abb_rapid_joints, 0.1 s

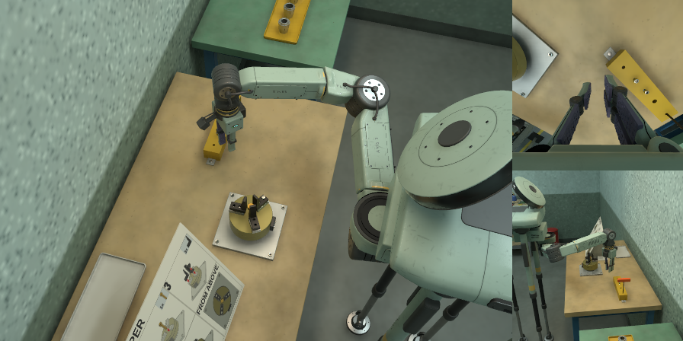R joints 79 105 -78 100 -72 98 -21, 661 -216 109, 0 1 -100, 71 -70 -1, 22. Torso joints 619. Base. Camera 349 616 1351, 14 -52 -84, -96 -29 1
MoveAbsJ [79.2,105.4,-77.9,100.5,-72.0,98.4,-21.1], vmax, fine, tool0;
g_MoveTo 21.9;
Set_torso [619.0];
Set_base [0.0,0.0,0.0];

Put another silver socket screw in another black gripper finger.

MoveAbsJ [74.9,104.5,-81.0,90.7,-75.2,98.7,-28.4], vmax, fine, tool0;
Set_base [-0.1,-0.1,0.0];
